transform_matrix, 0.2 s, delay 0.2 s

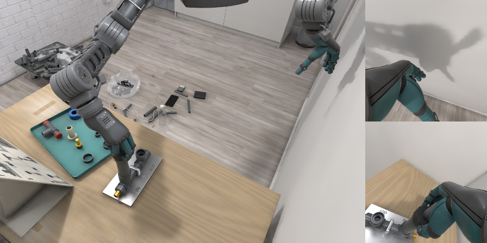R 610 -520 196, 0 -1 -100, 79 62 0, 39, tips 14 18 124, 24 73 125, 6 72 125, -10 40 61. L 557 128 317, -3 -6 -100, -8 -100 6, 96, tips 15 12 123, 21 -106 124, 4 -106 125, -13 -107 122. Base. Camera 1078 -514 766, -66 25 -71, 31 95 5
right matrix: -0.616 0.788 -0.001 0.610 0.788 0.616 -0.006 -0.520 -0.004 -0.004 -1.000 0.196; gripper: 0.039; thumb: 0.014 0.018 0.124; index: 0.024 0.073 0.125; middle: 0.006 0.072 0.125; ring: -0.010 0.040 0.061
left matrix: 0.997 -0.078 -0.026 0.557 -0.079 -0.995 -0.059 0.128 -0.021 0.061 -0.998 0.317; gripper: 0.096; thumb: 0.015 0.012 0.123; index: 0.021 -0.106 0.124; middle: 0.004 -0.106 0.125; ring: -0.013 -0.107 0.122
base: 0.000 0.000 0.000

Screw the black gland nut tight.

right matrix: 0.197 0.980 -0.008 0.610 0.980 -0.197 -0.005 -0.522 -0.007 -0.007 -1.000 0.194; gripper: 0.025; thumb: 0.017 0.040 0.119; index: 0.023 0.061 0.123; middle: 0.005 0.061 0.122; ring: -0.010 0.041 0.058
left matrix: 0.997 -0.078 -0.026 0.556 -0.079 -0.995 -0.058 0.128 -0.021 0.060 -0.998 0.317
